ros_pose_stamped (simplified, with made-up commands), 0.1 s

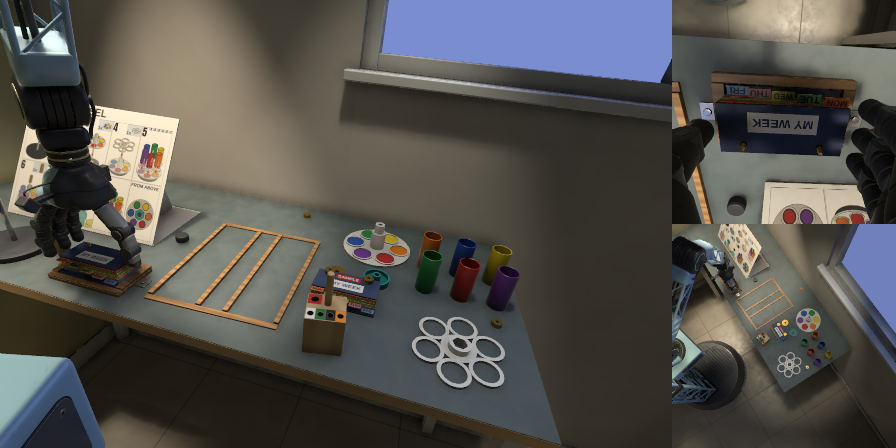R 619 201 861, 1 0 -100, 24 97 0, 137, tips 0 -81 176, 30 79 178, 0 79 178, -30 79 178. Camera 55 -239 1268, 88 -4 -48, 1 -100 9
pose: {position: {x: 0.6192, y: 0.2006, z: 0.8613}, orientation: {x: 0.121, y: 0.993, z: 0.002, w: 0.004}}
gripper: {position: 0.1368}
thumb: {thumb_x: 0.0000, thumb_y: -0.0814, thumb_z: 0.1758}
index: {index_x: 0.0303, index_y: 0.0786, index_z: 0.1777}
middle: {middle_x: 0.0000, middle_y: 0.0787, middle_z: 0.1778}
ring: {ring_x: -0.0303, ring_y: 0.0792, ring_z: 0.1777}

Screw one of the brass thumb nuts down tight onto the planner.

pose: {position: {x: 0.6183, y: 0.2004, z: 0.8841}, orientation: {x: 0.121, y: 0.993, z: 0.002, w: 0.004}}
gripper: {position: 0.1372}
thumb: {thumb_x: 0.0000, thumb_y: -0.0813, thumb_z: 0.1758}
ring: {ring_x: -0.0303, ring_y: 0.0797, ring_z: 0.1776}
